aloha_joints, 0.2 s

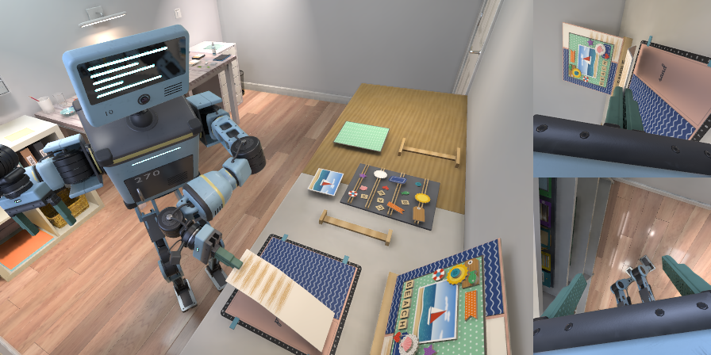R joints 138 88 -63 140 -61 104 -92, 302 -339 246, 21 13 -97, -48 -85 -22, 110. L joints 124 2 -100 82 29 -104 16, 660 37 168, 82 46 -35, -30 -17 -94, 2. Torso joints 361. Base. Camera 1102 -103 819, -67 38 -63, 54 84 -7
[2.163, 0.039, -1.743, 1.439, 0.501, -1.818, 0.277, 0.01, 2.402, 1.543, -1.107, 2.435, -1.062, 1.809, -1.608, 1.00, 0.361, 0.000, 0.000, 0.000]

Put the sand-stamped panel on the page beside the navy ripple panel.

[2.119, 0.022, -1.730, 1.409, 0.514, -1.801, 0.280, 0.00, 2.402, 1.545, -1.107, 2.435, -1.062, 1.808, -1.610, 1.00, 0.361, 0.000, 0.000, 0.000]
